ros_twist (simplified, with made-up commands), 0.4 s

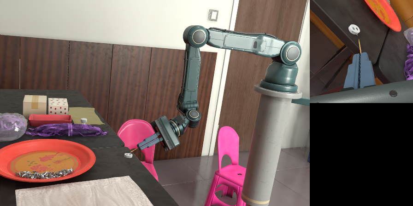R 392 -395 13, 74 -56 -37, -8 -62 78, 1. Camera 1288 -59 398, -92 -31 -24, -35 93 11

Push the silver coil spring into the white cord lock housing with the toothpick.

twist: {linear: {x: 0.011, y: 0.004, z: 0.000}, angular: {x: 0.00, y: 0.00, z: 0.00}}
gripper: {position: 0.000}
